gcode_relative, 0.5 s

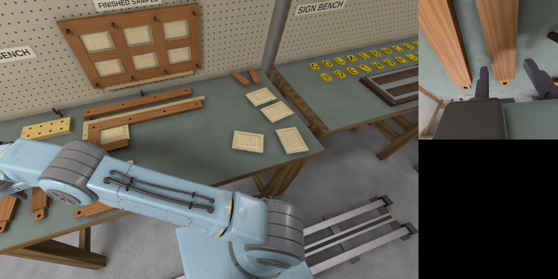R 402 622 39, 0 0 -100, 8 -100 0, 56. Base. Camera 10 161 635, 56 -19 -80, -31 -95 0

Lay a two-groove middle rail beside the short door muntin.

G91 G1 X-0.2 Y-3.9 Z-19.6
